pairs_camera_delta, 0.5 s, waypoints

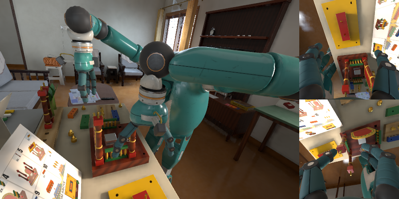R -221 -18 498, -6 92 39, -16 -40 90, 60, tips 0 -39 145, 12 38 147, -12 38 146. L -15 135 368, -13 92 38, -97 -3 -26, 126, tips 0 74 145, 12 -73 147, -12 -73 147. Base. Camera 539, 12 -92 -38

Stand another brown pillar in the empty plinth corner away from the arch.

R: position x=-146 y=-56 z=+78 rotation rx=-5.5 ry=+35.1 rz=+4.2 grip=+1 thumb thumb_x=+0 thumb_y=-1 thumb_z=+0 index index_x=+0 index_y=+1 index_z=+0 middle middle_x=+0 middle_y=+1 middle_z=+0 | L: position x=+0 y=+0 z=+0 rotation rx=-0.1 ry=+0.0 rz=+0.0 thumb thumb_x=+0 thumb_y=-1 thumb_z=+0 index index_x=+0 index_y=+0 index_z=+0 middle middle_x=+0 middle_y=+1 middle_z=+0 | base forward=+0 left=+0 turn_left=+0.0
